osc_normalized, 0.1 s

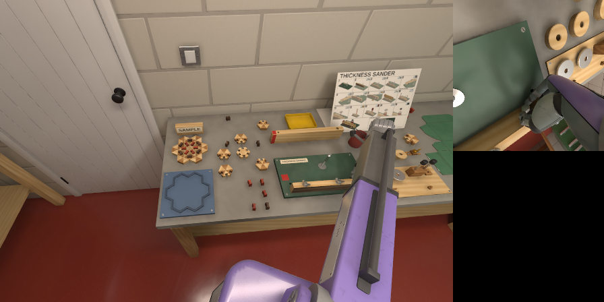R 636 -171 46, -74 33 -59, 29 -63 -72, 4, tips 15 31 122, 15 64 122, 7 36 87, -9 31 79, -18 32 70. Base. Camera 27 195 831, 57 20 -80, 33 -94 0

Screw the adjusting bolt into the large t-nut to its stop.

[0.000, 0.004, -0.007, -0.142, -0.064, 0.001, 1.00, 0.003, 0.030, -0.010, 0.004, -0.031, -0.004, 0.002, -0.004, -0.011, 0.003, -0.001, -0.016, 0.001, 0.001, -0.009, 0.000, 0.000, 0.000]
